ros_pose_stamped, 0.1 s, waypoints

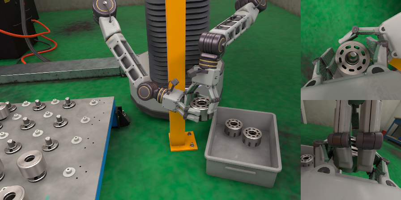R 650 32 351, 49 86 -12, 87 -50 0, 87. L 661 24 370, 27 -20 -94, -67 -74 -4, 87. Camera 1443 -143 901, -85 -2 -53, 2 100 -7
right_pose: {position: {x: 0.6496, y: 0.0320, z: 0.3511}, orientation: {x: -0.650, y: -0.374, z: -0.572, w: 0.333}}
right_gripper: {position: 0.0873}
left_pose: {position: {x: 0.6609, y: 0.0245, z: 0.3703}, orientation: {x: 0.919, y: -0.355, z: 0.166, w: 0.045}}
left_gripper: {position: 0.0870}

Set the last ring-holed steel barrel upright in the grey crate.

right_pose: {position: {x: 0.6502, y: 0.0312, z: 0.3533}, orientation: {x: -0.653, y: -0.369, z: -0.574, w: 0.329}}
right_gripper: {position: 0.0774}
left_pose: {position: {x: 0.6605, y: 0.0225, z: 0.3751}, orientation: {x: 0.919, y: -0.355, z: 0.163, w: 0.047}}
left_gripper: {position: 0.0771}
